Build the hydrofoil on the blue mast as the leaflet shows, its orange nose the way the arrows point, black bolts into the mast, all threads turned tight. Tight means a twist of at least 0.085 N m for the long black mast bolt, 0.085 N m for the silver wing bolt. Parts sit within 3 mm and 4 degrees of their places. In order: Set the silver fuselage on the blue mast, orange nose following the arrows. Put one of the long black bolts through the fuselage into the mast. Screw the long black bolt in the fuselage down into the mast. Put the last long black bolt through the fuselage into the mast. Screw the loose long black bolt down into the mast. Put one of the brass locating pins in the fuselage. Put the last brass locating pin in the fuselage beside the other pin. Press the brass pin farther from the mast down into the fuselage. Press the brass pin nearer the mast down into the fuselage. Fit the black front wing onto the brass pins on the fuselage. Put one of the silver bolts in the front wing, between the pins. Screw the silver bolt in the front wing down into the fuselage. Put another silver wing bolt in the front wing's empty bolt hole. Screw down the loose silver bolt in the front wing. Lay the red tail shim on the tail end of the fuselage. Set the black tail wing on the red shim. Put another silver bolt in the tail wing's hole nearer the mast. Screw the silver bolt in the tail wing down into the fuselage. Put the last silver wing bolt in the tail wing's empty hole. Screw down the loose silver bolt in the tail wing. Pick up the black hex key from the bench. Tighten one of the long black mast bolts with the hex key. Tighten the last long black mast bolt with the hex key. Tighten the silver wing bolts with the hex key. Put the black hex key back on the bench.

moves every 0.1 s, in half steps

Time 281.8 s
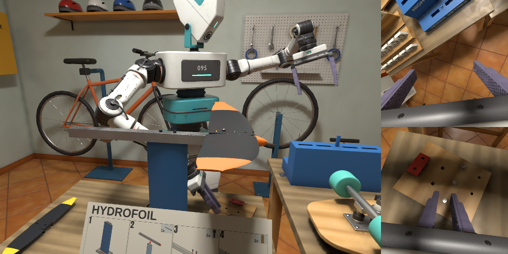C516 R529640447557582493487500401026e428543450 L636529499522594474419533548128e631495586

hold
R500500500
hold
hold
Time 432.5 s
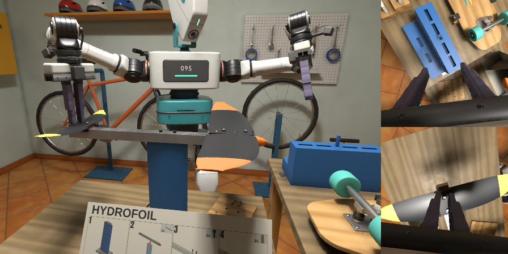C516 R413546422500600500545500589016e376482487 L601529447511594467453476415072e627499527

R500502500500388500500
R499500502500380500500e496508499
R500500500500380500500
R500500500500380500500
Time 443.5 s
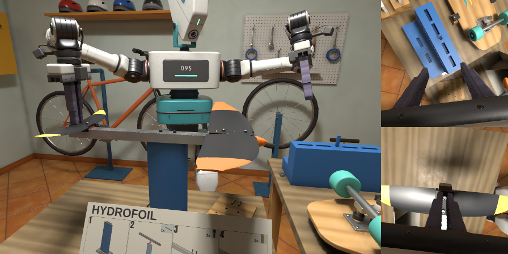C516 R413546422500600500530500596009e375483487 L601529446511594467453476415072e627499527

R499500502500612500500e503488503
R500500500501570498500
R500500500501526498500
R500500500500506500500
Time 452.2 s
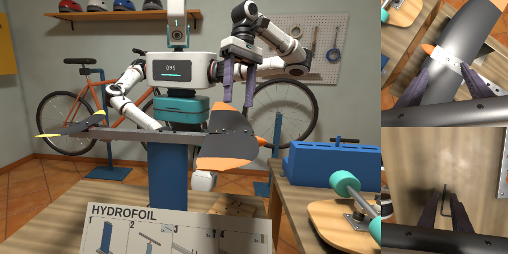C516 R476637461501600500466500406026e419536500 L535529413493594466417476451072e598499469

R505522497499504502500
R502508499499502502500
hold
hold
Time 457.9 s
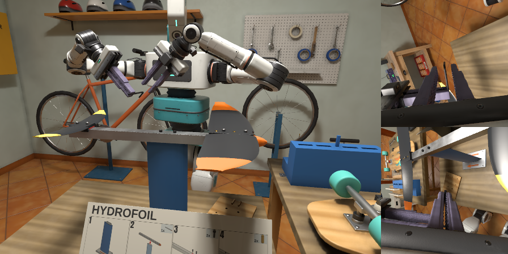C516 R447529458564571471435571529004e363504536 L458525474435570529564571471030e569511449

L476526512
L476528512e483502495
L478524511498500499500
L483516508
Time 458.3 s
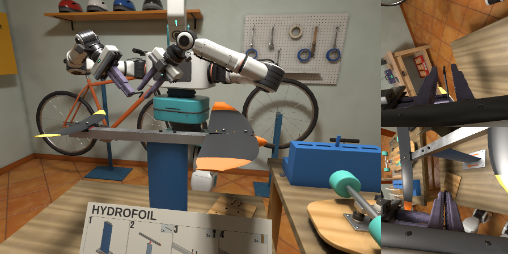C516 R447529458564571471435571529004e363504536 L453531476435571529564571471030e565512448

L491510504
L496506501
hold
hold
L502498501500500500470
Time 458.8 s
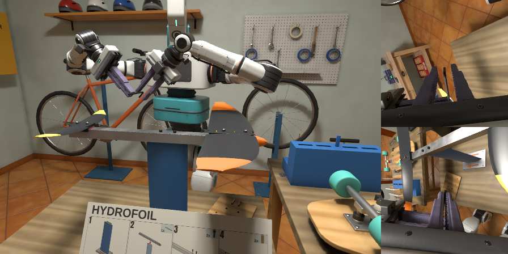C516 R447529458564571471435571529004e363504536 L451532477436571529564571470030e564513448

hold
L500500500
hold
hold
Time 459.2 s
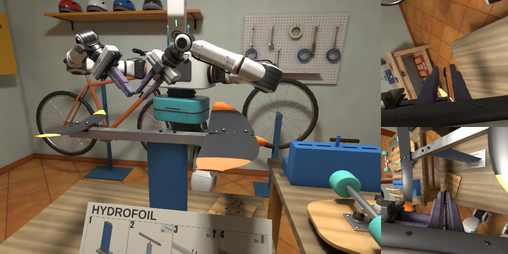C516 R447529458564571471435571529004e363504536 L452532477436571529564571470014e564513448

hold
hold
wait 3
R500500500501500498520
hold
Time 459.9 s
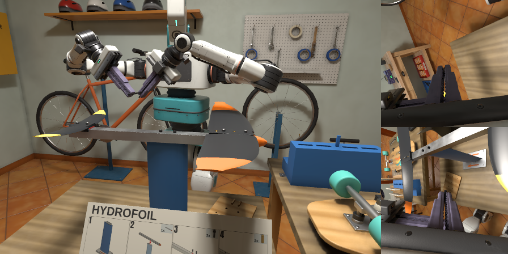C516 R447529458565570471436571529004e363504537 L452532477436571529565570471004e564513448

R500500500500500500500
hold
hold
hold
R496496501 L505500491506492493500
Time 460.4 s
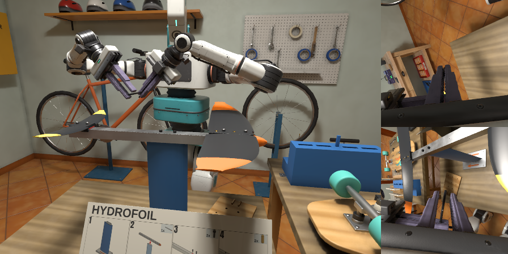C516 R447529458565570471436571529024e363504537 L452532477436571529564571470004e564513448

R488488505 L512502478517476484500
R476476510 L520506464528460475500
R467466516 L527508456536448467500
R448464523503502505500 L531508448539438463500
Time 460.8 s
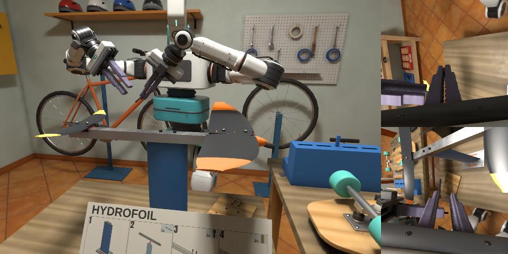C516 R443524460565570471436571529024e362503539 L456533470441577526580560503004e565509448

R421470532507508512500 L532508447537434463500
R399486540511514522500 L533506447535434464500
R388508544513518528500 L532506447532432465500e503470503
R381520546514520533500 L532508447531430465500e497464503
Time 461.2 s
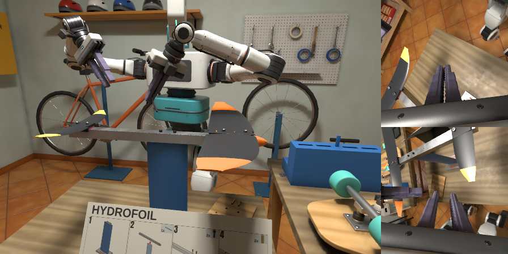C516 R423521468551581470430559539024e359499549 L463535458452585521577530557004e566504448

R377524547511522534500 L532508447528428466500
R377520547511524534500 L532506447526426468500
R377514547509524534500e493490548 L532504447523426469500
R377512545507524533500e494490550 L533506447521424470500
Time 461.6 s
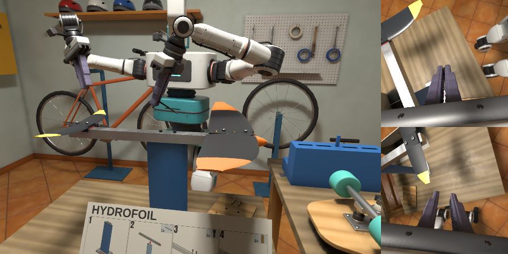C516 R396525478524592470426538556024e357497561 L470536447464592516538499592004e565498449

R377514547507524533500 L533508447519424470500
R379514545505524533500 L532506447516422471500
R384514542503524534500 L532506447514422473500
R398512538502520530500 L533506447511420474500
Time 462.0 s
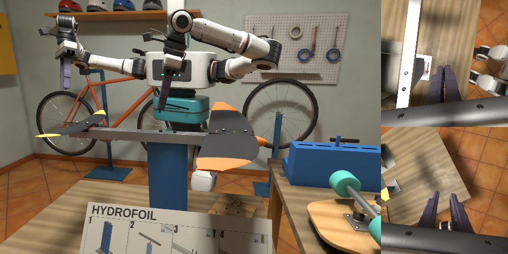C516 R370528488496596471431518570024e356498572 L477538435476597511479484596004e562493449

R419508531500516523500 L533504447507420475500
R442506523500512516500 L532504447505420476500
R465504513501508511500 L532504447502420478500
R484500506500504506500 L533506447500420479500
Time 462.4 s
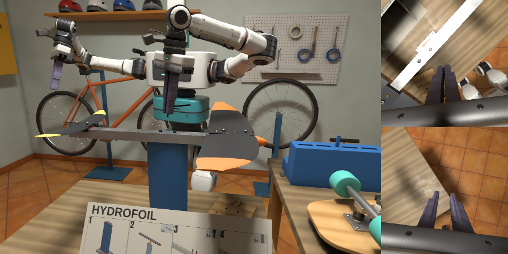C516 R356529493481594473436510576024e356500577 L484539424489599505426488566004e558489449

L531506448497422482500e482478503
L526504459496436486500e485484502
R500500500 L518500472496456491500e487490501
L511500484498476493500
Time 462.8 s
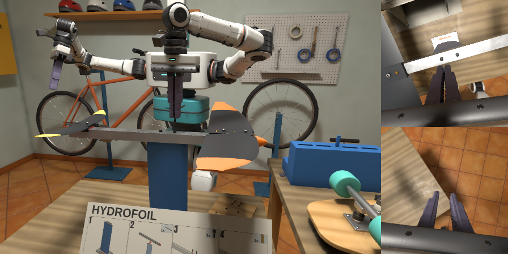C516 R355529493480594472436509577024e356500577 L490539415499600501403499525004e555486450

hold
L500500500500498500500
hold
hold
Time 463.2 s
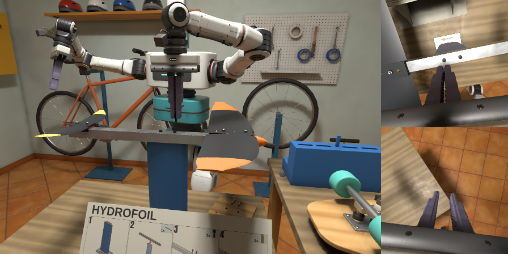C516 R355529493480594472436509577024e356500577 L490539414500600500402500520004e555486450

L497512489500498500500
L493522479500494500500
L494524484
L498518493
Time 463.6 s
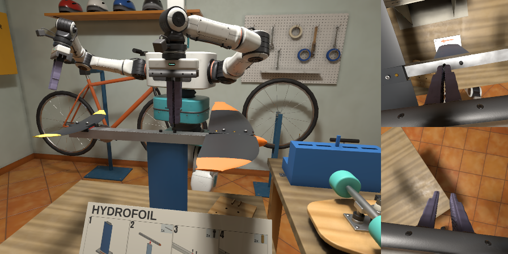C516 R355529493480594473436509577024e356500577 L489543411500600501402500517004e553488449

L501508498
hold
hold
L500504500
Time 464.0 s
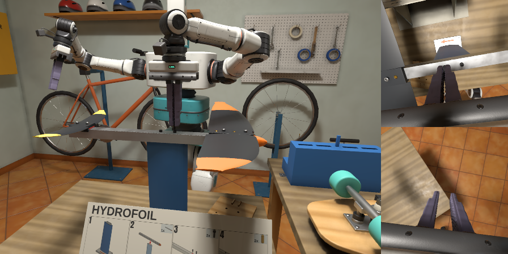C516 R356529493480594472436509577024e356500577 L489544411500600500402500518004e553488449

L499510502
L498510499
L499506496
hold
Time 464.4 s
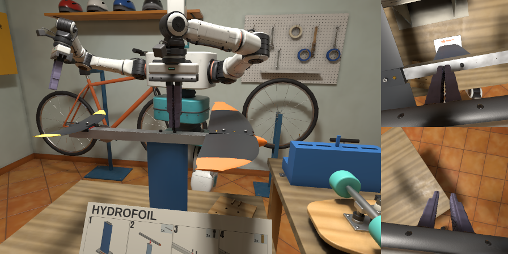C516 R356529494480594472436509577024e356500577 L489545411500600501402500518004e553489448

L503506497
L502506499
L504506501
L501506502
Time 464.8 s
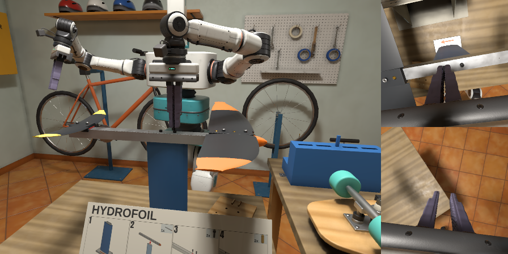C516 R355529493480594472436509577024e356500577 L489545411500600500402500518004e554489449

L501506504
L499506504
L497506503502500501500
L496506501
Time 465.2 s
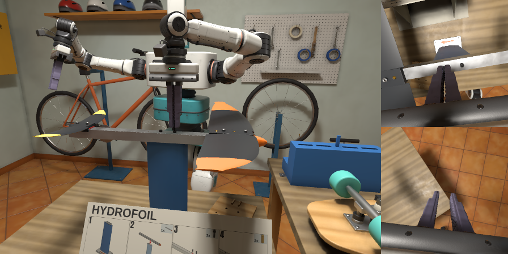C516 R356529493480594472436509577024e356500577 L489545411500600499402500517004e554489449

L496506499502502501500
L498506499502516501500
L500508500500532500500
L500508500500538500500
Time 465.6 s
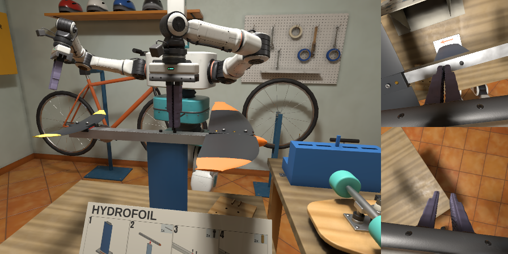C516 R356529494480594472436509577024e356500577 L489545411500600500405500532004e553489448

L500508500500540500500
L500508500502540501500
L498508499500540500500
L498508499500540500500
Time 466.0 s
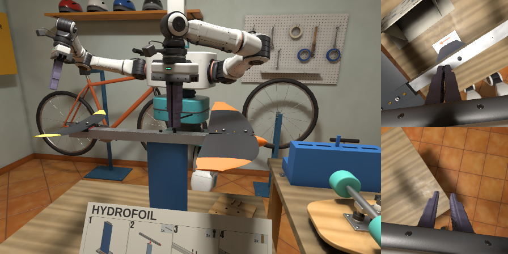C516 R356529494480594472436509577024e356500577 L489545411500600499419500558004e554490448

L498508499500540500500
L500508500502540501500
L500508500502538501500
L500508500500524500500
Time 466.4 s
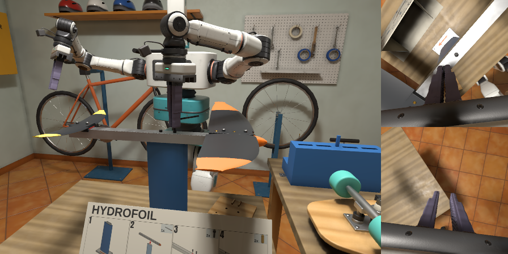C516 R356529493480594472436509577024e356500577 L489545411499600500437500578004e554491448

hold
hold
L498508499502516501500
L498508499501532498500
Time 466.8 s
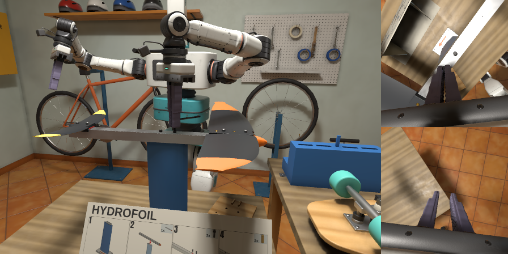C516 R356529494480594472436509577024e356500577 L489545411499600500445500583004e554491448

L498508499501538498500
L500508500500540500500
L500508500502540501500
L500502500500538500500
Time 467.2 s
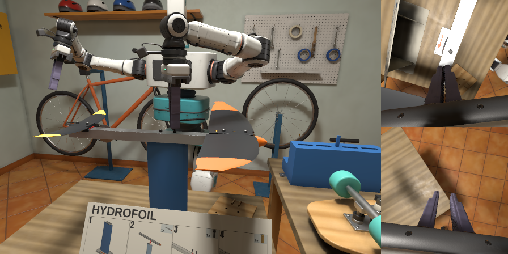C516 R356529493480594472436509577024e356500577 L489546411500600500471500596004e554492448

L498502499500538500500
L500502500500536500500
L500502500500524500500
hold
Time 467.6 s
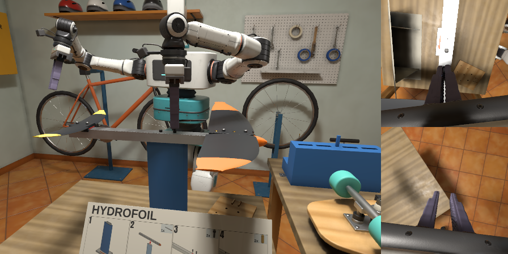C516 R356529493480594472436509577024e356500577 L489546411500600500491500600004e553492448

hold
L500502500499514502500
L500502500500526500500
L500502500502532501500e498498499
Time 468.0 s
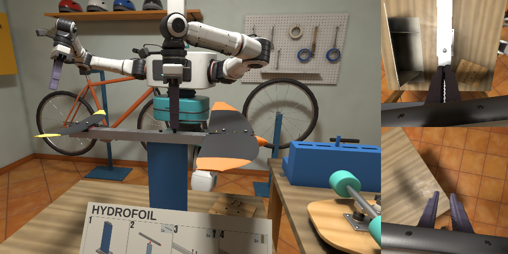C516 R356529493480594472436509577024e356500577 L489546411500600500503500600005e554493448

L500502500502532501500
L500502500500532500500
L500502500500532500500
L500502500500520500500
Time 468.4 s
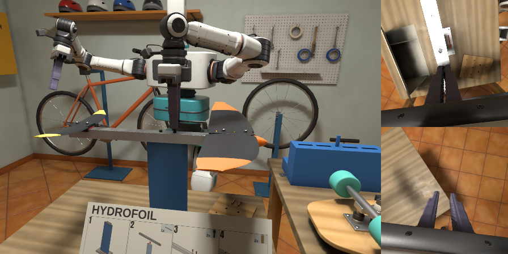C516 R356529493480594472436509577024e356500577 L489546411500600500524500597005e554492448

L500502500502508501500
hold
hold
L500500500500490500500
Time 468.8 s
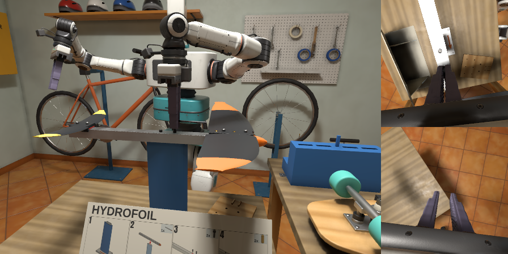C516 R356529493480594472436509577024e356500577 L489546411500600500524500597005e554493448

L500498500500478500500
L500494500500480500500
L500488500500486500500
L500482500500496500500
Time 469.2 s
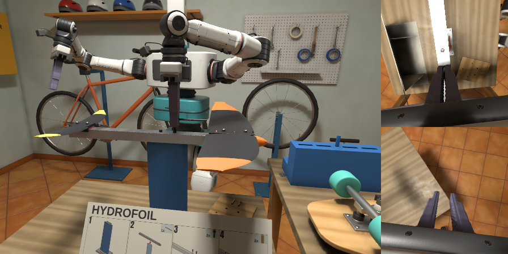C516 R356529493480594472436509577024e356500577 L489544411500600500511500599004e553492448

L500482500500502500500
L500490500
L500496500
hold
hold
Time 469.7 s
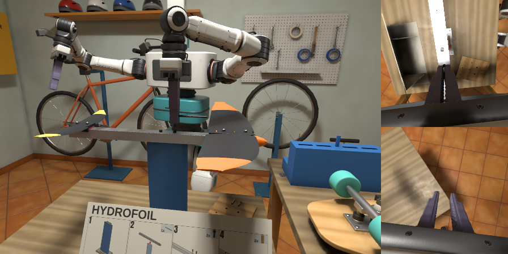C516 R356529493480594472436509577024e356500577 L489542411500600500513500599004e553491448

L494500500500480500500
L489500501500458500500
L485498502500436500500
L481498503500422500500
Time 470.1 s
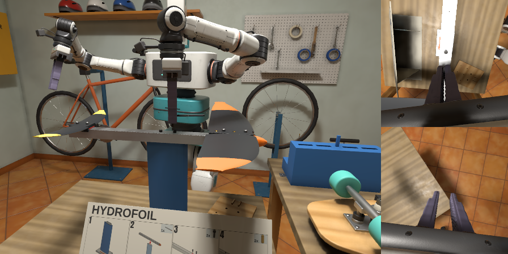C516 R356529493480594472436509577024e356500577 L487542411500600500484500599004e551490448

L479500502500414500500e486486504
L479500502499414502500
L481500503499414502500
L481502503500414500500
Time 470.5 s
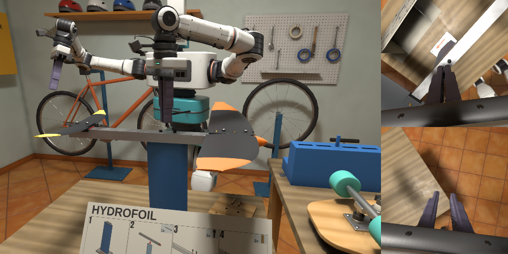C516 R356529493480594472436509577024e356500577 L483542412499600500428500569004e548488448

L481506503500418500500
L481506503500428500500
L487508501500452500500
L494508500500474500500
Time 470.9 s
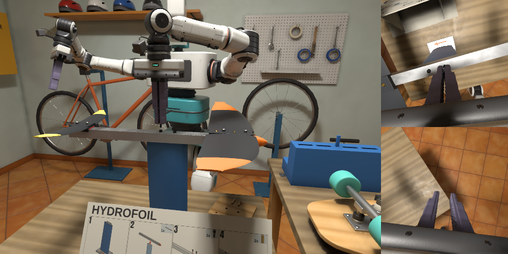C516 R355529493480594472436509577024e356500577 L479543412500600500403500525004e544487448

hold
hold
hold
L502506501
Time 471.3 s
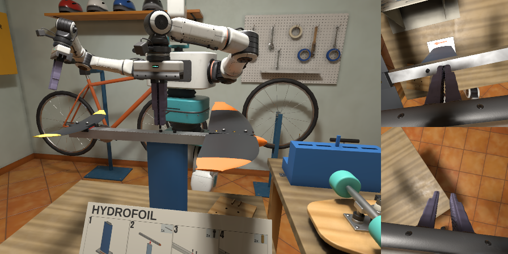C516 R356529493480594472436509577024e356500577 L479544412500600500402500521004e544488448

L502512501
L501510498
L499506496
L502506494
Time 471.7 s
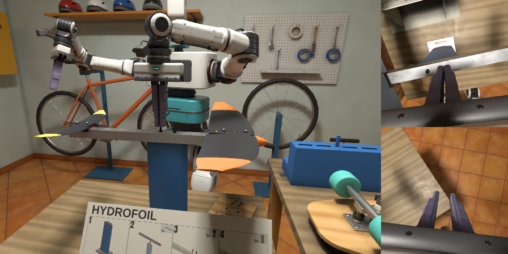C516 R356529494480594472436509577024e356500577 L479545413500600500402500521004e544488448

L504506495
L505506497
L504506499
L504506501
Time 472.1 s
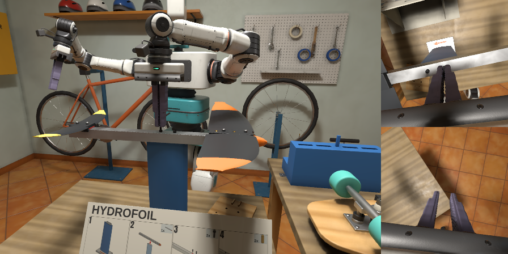C516 R355529493480594472436509577024e356500577 L479545413499600500402499521004e545488448

L501506502
L499506502
L498506501
hold
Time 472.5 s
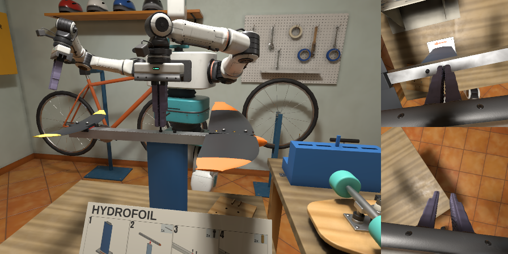C516 R356529493480594472436509577024e356500577 L479545413500600499402500521004e545488448

L496506499502502501500
L499508498502516501500
L501508498500532500500
L501510498500538500500
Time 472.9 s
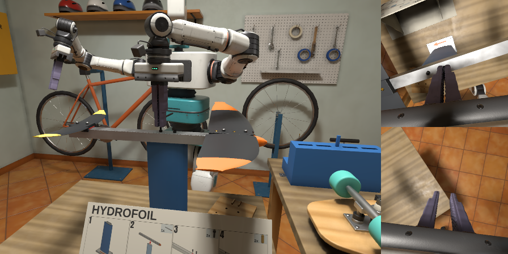C516 R356529494480594472436509577024e356500577 L479545413500600500407500536004e544489448

L501508498500538500500
L501506498500540500500
L500504500500540500500
L501504498500540500500
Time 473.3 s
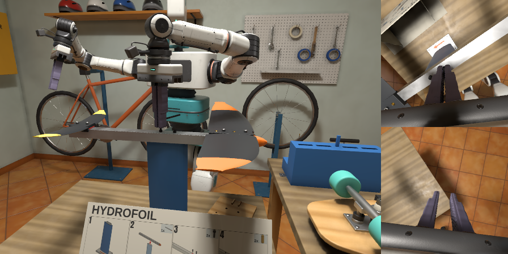C516 R356529493480594472436509577024e356500577 L479546413500600500421500561004e545490447

L501504498500540500500
L501504498500540500500
L500504500500538500500
L500504500500524500500
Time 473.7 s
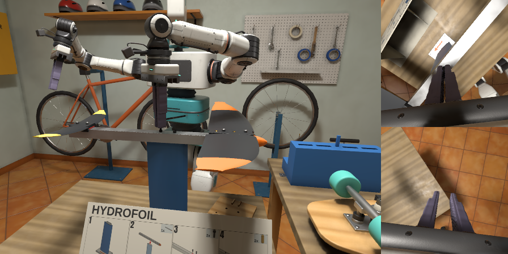C516 R355529493480594472436509577024e356500577 L479546413500600500439500580004e544490447

L500504500500510500500
hold
hold
L500504500500514500500
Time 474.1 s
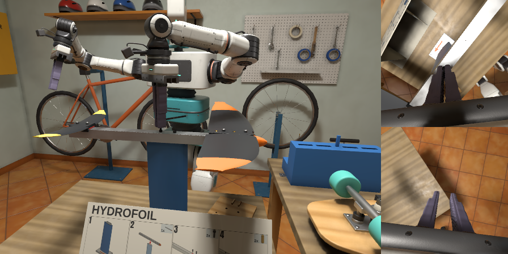C516 R356529493480594472436509577024e356500577 L479546413500600500441500581005e544490447

L502504501500526500500
L502504501500530500500
L500504500500528500500
L500504500502518501500
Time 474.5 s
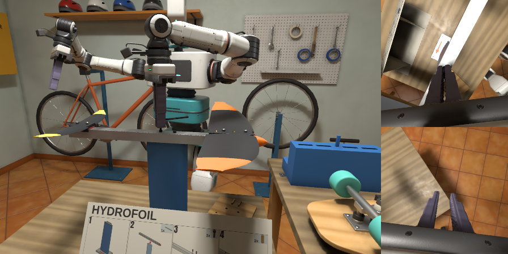C516 R356529493480594472436509577024e356500577 L479546413500600500457500591005e544491447

hold
hold
L502504501500516500500
L502504501500526500500
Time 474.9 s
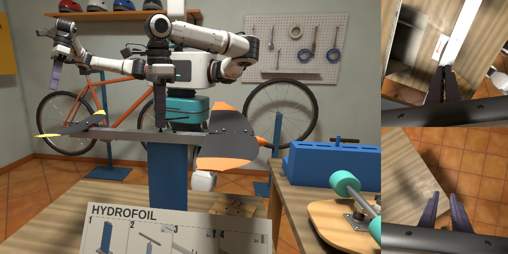C516 R355529493480594472436509577024e356500577 L479546413500600500464500593005e544491447

L500504500500530500500
L500504500502530501500
L500504500502520501500
hold
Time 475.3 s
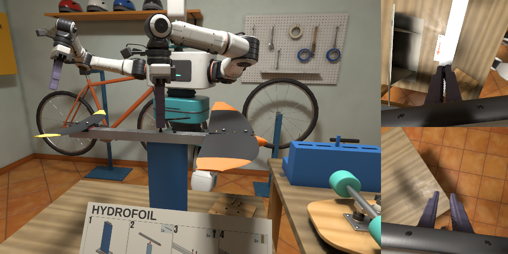C516 R356529493480594472436509577024e356500577 L479546413500600500478500597005e544491447

hold
L500502500499482502500
L500500500499462502500e505488504
L502494501502468501500
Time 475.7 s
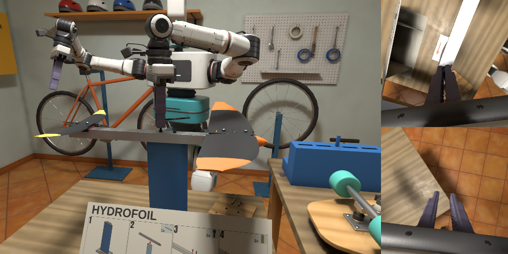C516 R356529493480594473436509577024e356500577 L479546413499600500462500592005e545490447

L502488501500482500500
L500482500500496500500
L500482500
L500490500
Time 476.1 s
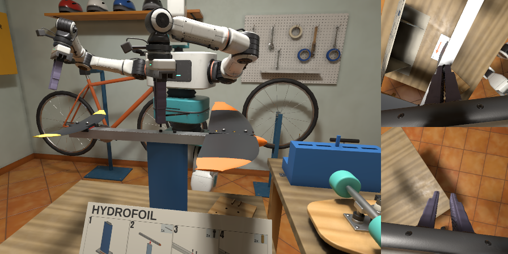C516 R356529493480594472436509577024e356500577 L479543413499600500458500591004e544489448

L500496500
hold
hold
L500490500
L502478499500496500500
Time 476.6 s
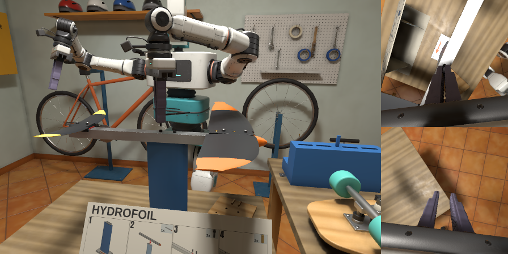C516 R356529493480594472436509577024e356500577 L479542413499600500458500591004e544488448

L515472490500472500500
L530474481500446500500
L540482476500432500500
L543490473500426500500
